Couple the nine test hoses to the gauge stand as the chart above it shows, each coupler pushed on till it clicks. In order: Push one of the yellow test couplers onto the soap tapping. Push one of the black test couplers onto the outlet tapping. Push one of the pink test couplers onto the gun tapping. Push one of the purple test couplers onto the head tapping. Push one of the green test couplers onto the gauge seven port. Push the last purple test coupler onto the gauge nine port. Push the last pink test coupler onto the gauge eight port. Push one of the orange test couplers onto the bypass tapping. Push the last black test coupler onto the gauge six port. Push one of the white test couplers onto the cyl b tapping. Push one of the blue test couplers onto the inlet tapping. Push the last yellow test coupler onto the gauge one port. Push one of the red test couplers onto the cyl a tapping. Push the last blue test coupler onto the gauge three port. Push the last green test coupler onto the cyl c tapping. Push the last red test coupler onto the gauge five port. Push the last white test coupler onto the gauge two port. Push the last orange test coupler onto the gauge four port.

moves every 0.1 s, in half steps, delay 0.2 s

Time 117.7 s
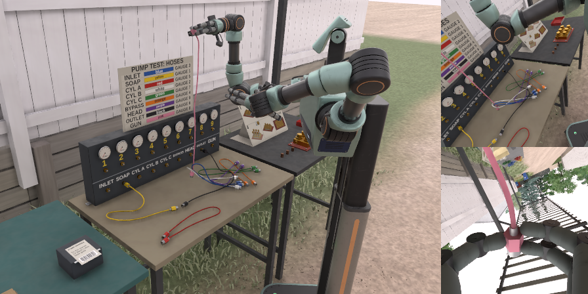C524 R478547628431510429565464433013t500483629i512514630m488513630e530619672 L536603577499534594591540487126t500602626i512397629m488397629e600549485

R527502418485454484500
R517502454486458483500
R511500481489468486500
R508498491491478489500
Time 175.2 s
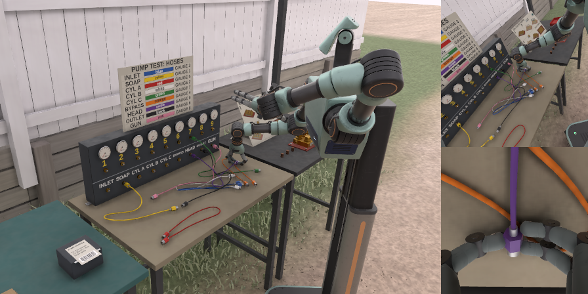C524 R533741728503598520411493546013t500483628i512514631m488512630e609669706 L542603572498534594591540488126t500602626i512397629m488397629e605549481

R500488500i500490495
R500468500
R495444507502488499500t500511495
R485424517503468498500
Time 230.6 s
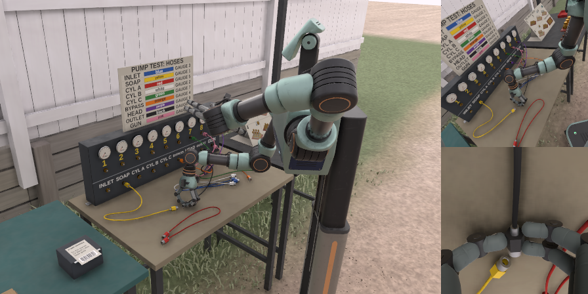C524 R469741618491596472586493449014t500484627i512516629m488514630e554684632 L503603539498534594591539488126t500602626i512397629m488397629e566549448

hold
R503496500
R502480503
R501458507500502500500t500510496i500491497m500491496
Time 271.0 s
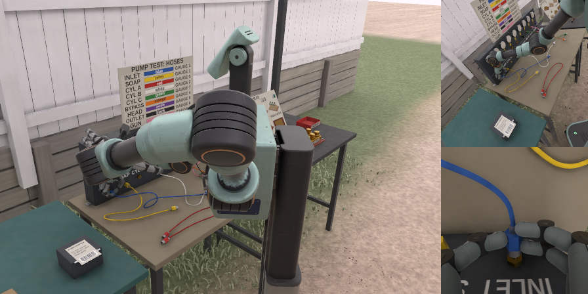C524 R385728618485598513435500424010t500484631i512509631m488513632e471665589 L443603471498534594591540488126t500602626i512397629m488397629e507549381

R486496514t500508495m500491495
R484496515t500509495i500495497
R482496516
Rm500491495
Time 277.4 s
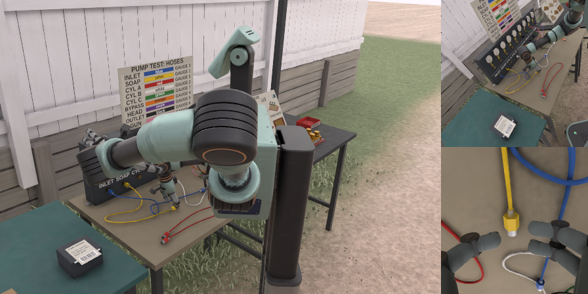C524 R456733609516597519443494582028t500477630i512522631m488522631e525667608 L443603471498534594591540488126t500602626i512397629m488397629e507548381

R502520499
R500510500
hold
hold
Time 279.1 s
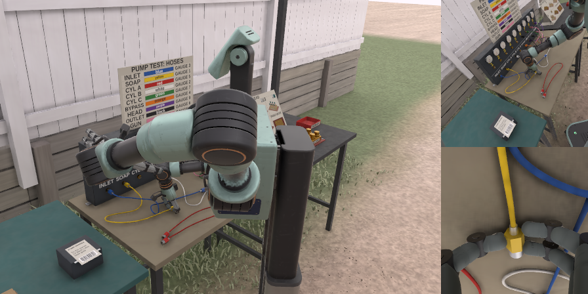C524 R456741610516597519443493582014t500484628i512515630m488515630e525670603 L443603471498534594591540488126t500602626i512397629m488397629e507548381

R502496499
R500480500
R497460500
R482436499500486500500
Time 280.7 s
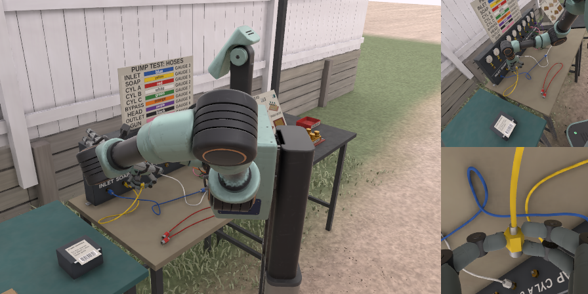C524 R421711608495598521401498489014t500484629i512515630m488515630e501671601 L443603471498534594591540488126t500602626i512397629m488397629e507548381

R419460501502434499500
R417468515502442499500
R420482528500454500500
R439494533500472500500t500509495i500490495m500491496
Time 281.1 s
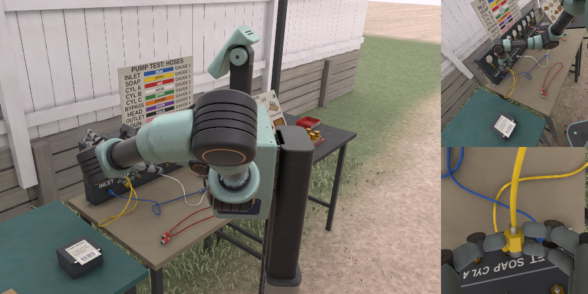C524 R404704608488598517417499444015t500484629i512515630m488515630e488670597 L443603471498534594591540488126t500602626i512397629m488397629e507548381

R461500528t500511494i500489494m500490495
R484500515t500512493i500488493m500489494
R498498504
R503498500t500509496i500491495m500492496
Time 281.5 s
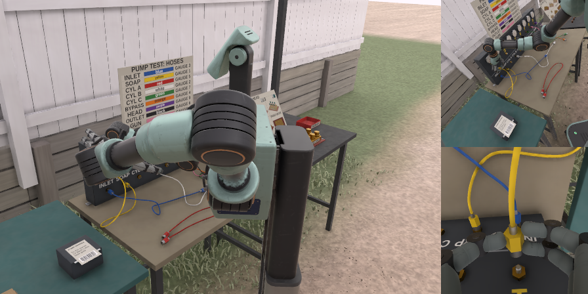C524 R390702614485598514432500427014t500484629i512515630m488515630e476665595 L443603471498534594591539488126t500602626i512397629m488397629e507549381

hold
hold
R493498508
R483498514
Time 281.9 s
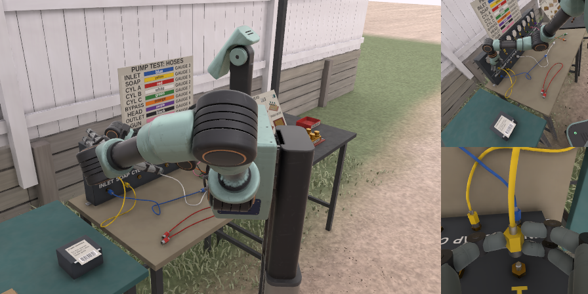C524 R390702615485598514432500427014t500483629i512515630m488514630e475664595 L443603471498534594591540488126t500602626i512397629m488397629e507549381

R481498515
R484498512
R489496512
R492496509
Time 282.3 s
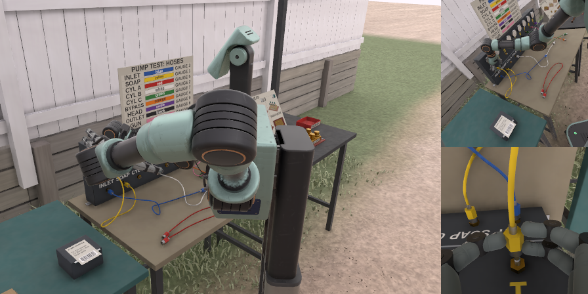C524 R387702617485598514432500427015t500483629i512515630m488514630e472662594 L443603471498534594591540488126t500602626i512397629m488397629e507548381

R493498508
R492498509t500510495
R489498512t500511494i500490495m500491496
R486498514t500513492i500488493m500490495
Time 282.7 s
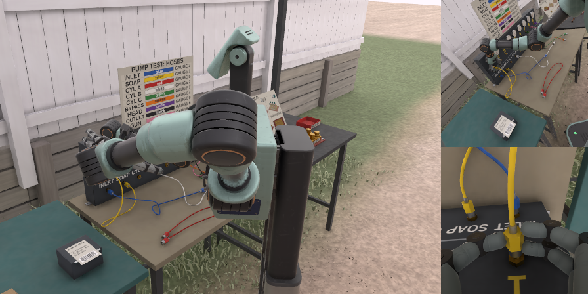C524 R384702619485598514432500427014t500483629i512515630m488514630e469661594 L443603471498534594591540488126t500602626i512397629m488397629e507549381

R485500517m500489495
R485500517
R488500514
Rt500514492i500489495
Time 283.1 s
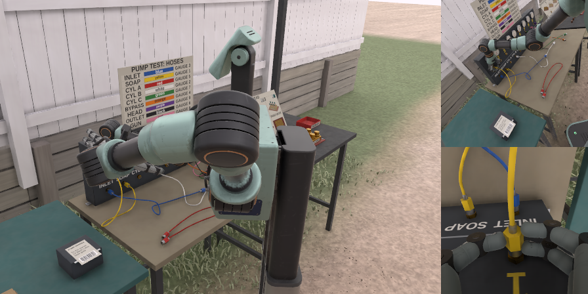C524 R383702620485598514432500427014t500483629i512514629m488514630e467659593 L444603470498534594591540488126t500602626i512397629m488397629e507548381

R496498508
R500498503
R504500499
R509500495
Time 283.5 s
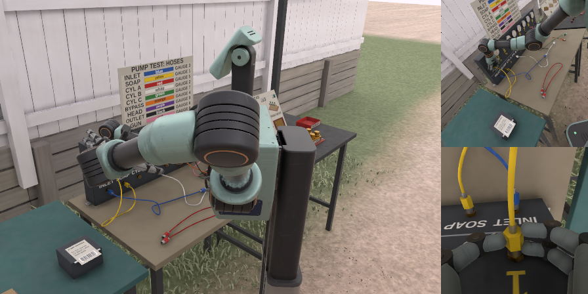C524 R383702621485598514432500427014t500484629i512515629m488514630e467659593 L444603470498534594591540488126t500602626i512397629m488397629e507548381

R509500495
hold
hold
R504496499500500500500
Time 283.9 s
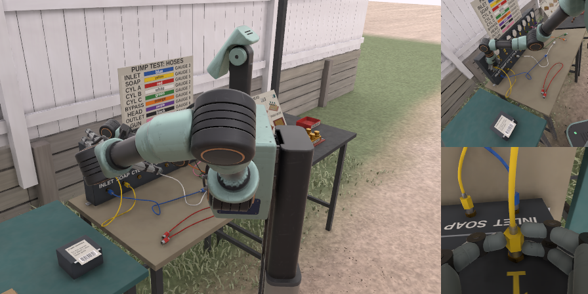C524 R383702620484598514432500427014t500484629i512515629m488514630e468660594 L443603471498534594591539488126t500602626i512397629m488397629e507548381

hold
hold
hold
Rm500488493
hold
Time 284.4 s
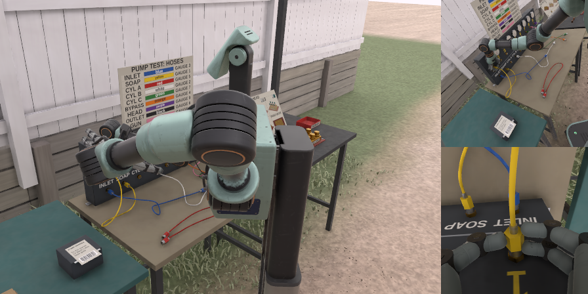C524 R383702620484598514432500427014t500484629i512515630m488514630e468660594 L443603471498534594591540488126t500602626i512397629m488397629e507549381

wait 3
Rt500507496i500494497m500494497
Rt500499500i500499500m500499500
Rt500498500i500501500m500501500
R504498499t500498500i500502500m500503500
Rt500497500i500504500m500504500
Rt500495501i500506500m500506500
Rt500496500m500505500
R500498500i500502500
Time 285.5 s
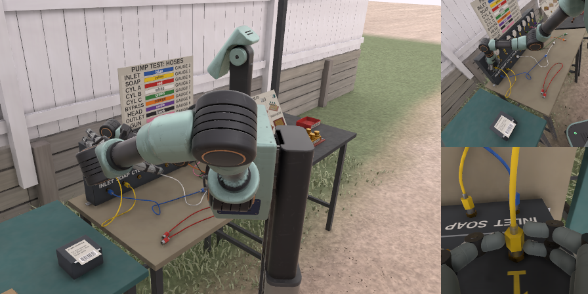C524 R383702620485598514432500427020t500481630i512518630m488517631e469660594 L443603471498534594591540488126t500602626i512397629m488397629e507549381

hold
hold
hold
hold
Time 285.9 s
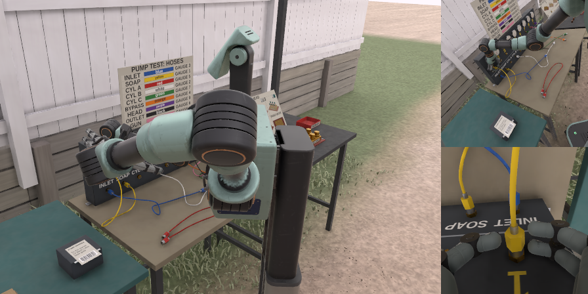C524 R383702621484598514432500427028t500477629i512522630m488522631e468660594 L443603471498534594591540488126t500602626i512397629m488397629e507548381

R517486486
R534470473500498500500
R554452459498488501500
R570446450497474502500
R584464438494458505500
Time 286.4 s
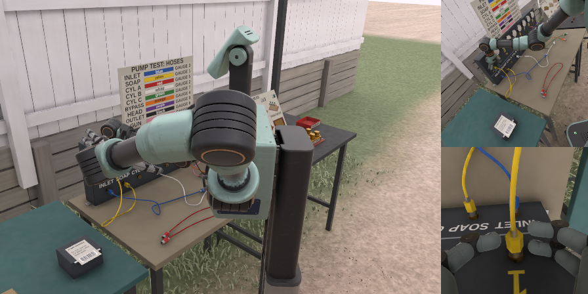C524 R386699618484598514432500426028t500477629i512522630m488522631e471662595 L443603471498534594591539488126t500602626i512397629m488397629e507549381

R595490430491444505500
R595518430490434503500
R587536436487430503500
R578544441486430501500
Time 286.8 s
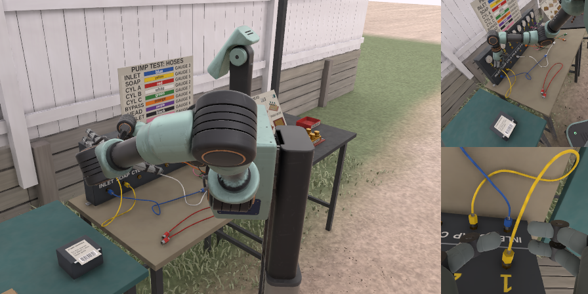C524 R402692605478597506456495410028t500477629i512522630m488522631e489664605 L443603471498534594591540488126t500602626i512397629m488397629e507549381

R573544444486430501500
R572544446484430500500
R570544447486430498500
R572546446488430497500
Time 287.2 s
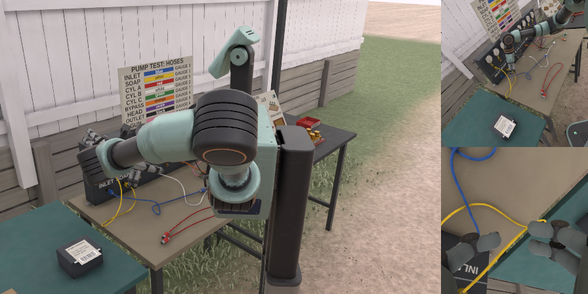C524 R421702590479596484511486402028t500477629i512522630m488522631e511657617 L443603471498534594591539488126t500602626i512397629m488397629e507548381

R575548443488430494500
R578550441489432493500
R584554436489432493500
R581550438492442493500
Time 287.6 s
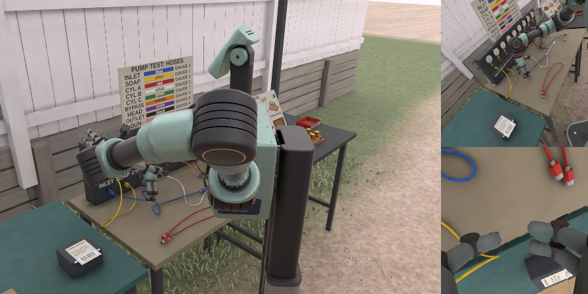C524 R434711579492595470552478418028t500477629i512522630m488522631e517660615 L443603471498534594591540488126t500602626i512397629m488397629e507548381

R576546442494452492500
R558536457496468495500
R539524472499482498500
R520512487
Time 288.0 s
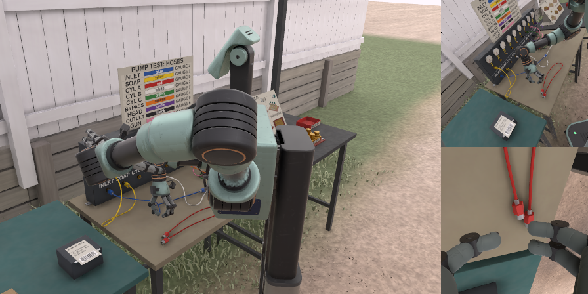C524 R452722566512593464580470449028t500477629i512522630m488522631e523672602 L443603471498534594591540488126t500602626i512397629m488397629e507548381

R508502497
hold
hold
R499506498500498500500
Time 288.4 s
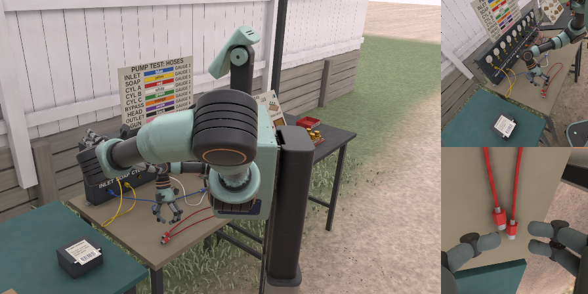C524 R457726562515592465584469455028t500477629i512522630m488522631e526675597 L443603471498534594591540488126t500602626i512397629m488397629e507548381

R496516495
R494530492500496500500
R493538491500494500500
R497542492500494500500
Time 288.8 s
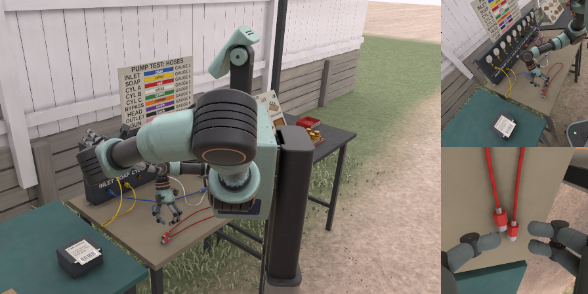C524 R456727562516592465584469456028t500477629i512522630m488522631e526676594 L443603471498534594591540488126t500602626i512397629m488397629e507548381

R499540496500496500500
R502532499
R500522500
R494512505501500504500
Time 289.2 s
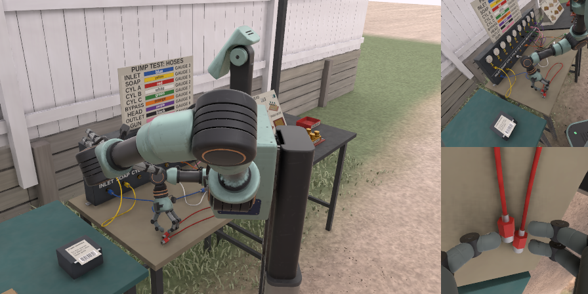C524 R455736560517592465586468460028t500477629i512522630m488522631e524680587 L443603471498534594591540488126t500602626i512397629m488397629e507548381

R483504511505500509500
R479502512508500517500
R479504509510500523500
R488506507513500526500
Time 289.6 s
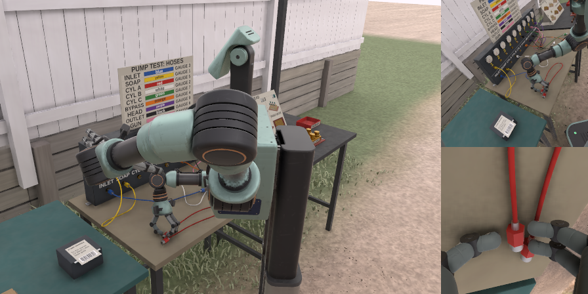C524 R453740561515593466587472459028t500477629i512522630m488522631e524681585 L443603471498534594591540488126t500602626i512397629m488397629e507548381

R495504504511500524500
R500502500507500515500
R500500500
hold
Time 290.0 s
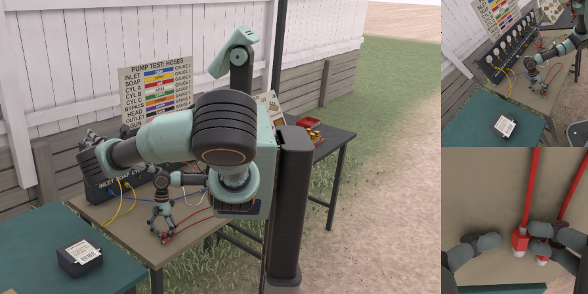C524 R449741563499597474590490458028t500477629i512522630m488522631e529680585 L443603471498534594591540488126t500602626i512397629m488397629e507548381

Rt500506500i500496500m500496500
Ri500495500m500495500
Rm500495500
Rt500503500i500495500m500495500
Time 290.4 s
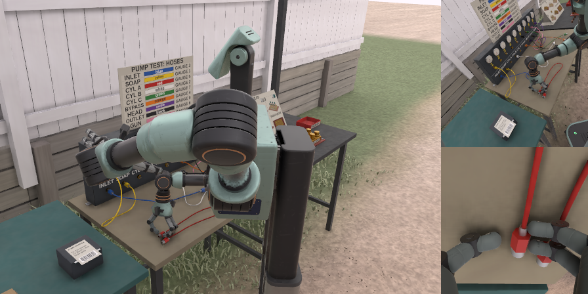C524 R449741563497597475590492458026t500478629i512521630m488521631e530680585 L443603471498534594591539488126t500602626i512397629m488397629e507548381

Rt500502500i500495500m500495500
Rt500502500i500495500m500495500
Rt500500499i500499500m500498499
Rt500506495i500495497m500494496
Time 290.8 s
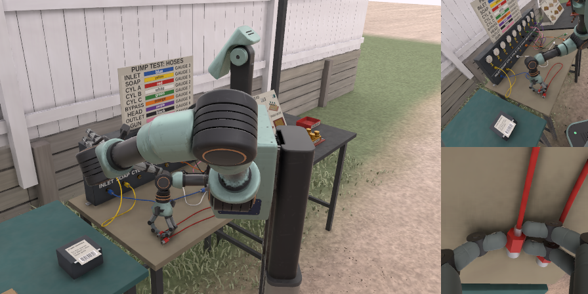C524 R449741563497597475590492458015t500483630i512515630m488516631e530680585 L443603471498534594591540488126t500602626i512397629m488397629e507548381

Rt500512492i500491495m500490494
Rt500513492i500489494m500489494
Rt500514492i500488494m500488494
Rt500513493
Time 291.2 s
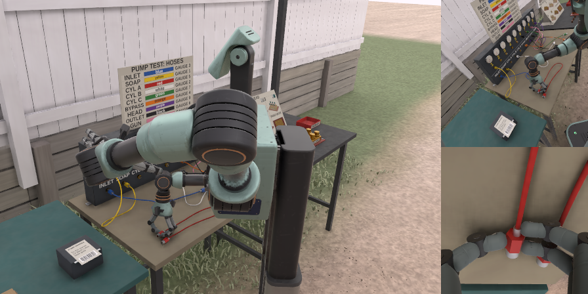C524 R449741563497597475590492458012t500484628i512514630m488514630e530680585 L443603471498534594591539488126t500602626i512397629m488397629e507548381

hold
Rt500514492m500487494
hold
hold
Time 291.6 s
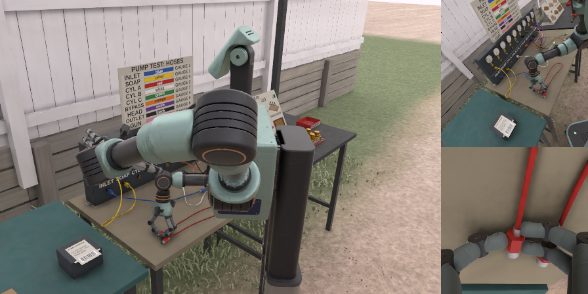C524 R449741563497597475590492458011t500485628i512513630m488513630e530680585 L443603471498534594591540488126t500602626i512397629m488397629e507548381

hold
hold
R503502500
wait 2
R502480503
